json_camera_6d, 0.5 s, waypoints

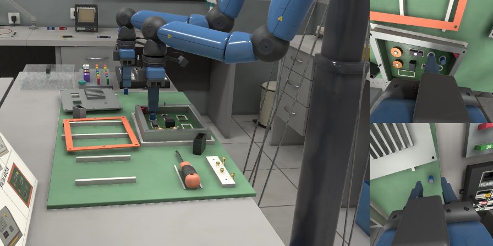R -211 -149 1642, -5 94 34, -21 -34 92, 48. L -93 -48 1337, -5 94 33, -21 -34 92, 0. Base. Camera 1342, 5 -94 -34
{"right": {"position": [-0.211, -0.149, 1.642], "rotation": [-0.976, 0.023, -0.216, -0.211, -0.339, 0.917], "gripper": 0.048}, "left": {"position": [-0.093, -0.048, 1.337], "rotation": [-0.977, 0.023, -0.213, -0.209, -0.336, 0.918], "gripper": 0.000}, "base": [0.000, 0.000, 0.000]}

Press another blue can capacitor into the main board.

{"right": {"position": [-0.211, -0.149, 1.642], "rotation": [-0.976, 0.022, -0.216, -0.210, -0.339, 0.917], "gripper": 0.048}, "left": {"position": [-0.094, -0.039, 1.340], "rotation": [-0.977, 0.023, -0.213, -0.209, -0.336, 0.919], "gripper": 0.001}, "base": [0.000, 0.000, 0.000]}
